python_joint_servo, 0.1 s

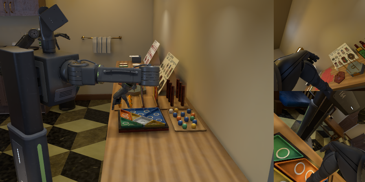R joints 88 53 -103 115 114 -71 -83, 367 -155 82, 8 -7 -99, -73 67 -11, 56, tips 13 -8 104, 13 85 105, 5 37 63, -9 34 55, -18 33 50. L joints 140 114 -97 119 107 -57 -11, 397 431 397, 61 -22 -76, -72 26 -64, 81, tips 13 10 103, 18 -89 104, 3 -90 105, -11 -90 102, -24 -88 86. Torso joints 685. Base. Camera -541 -1108 606, 70 64 -31, 67 -74 0
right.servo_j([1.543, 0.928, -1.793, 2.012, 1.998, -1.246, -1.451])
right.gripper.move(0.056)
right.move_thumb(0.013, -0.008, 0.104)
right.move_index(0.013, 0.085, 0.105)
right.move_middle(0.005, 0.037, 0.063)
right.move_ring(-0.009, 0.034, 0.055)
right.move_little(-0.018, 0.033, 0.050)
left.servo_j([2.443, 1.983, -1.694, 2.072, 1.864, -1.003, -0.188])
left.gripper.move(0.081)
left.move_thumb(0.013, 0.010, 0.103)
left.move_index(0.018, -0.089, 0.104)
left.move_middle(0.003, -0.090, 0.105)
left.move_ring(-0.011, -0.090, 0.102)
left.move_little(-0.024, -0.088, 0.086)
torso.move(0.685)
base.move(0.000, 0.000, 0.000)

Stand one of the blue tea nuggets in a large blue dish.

right.servo_j([1.544, 0.946, -1.792, 1.999, 1.992, -1.232, -1.423])
right.gripper.move(0.037)
right.move_thumb(0.013, 0.007, 0.105)
right.move_index(0.013, 0.073, 0.105)
right.move_middle(0.005, 0.036, 0.063)
right.move_little(-0.018, 0.032, 0.050)
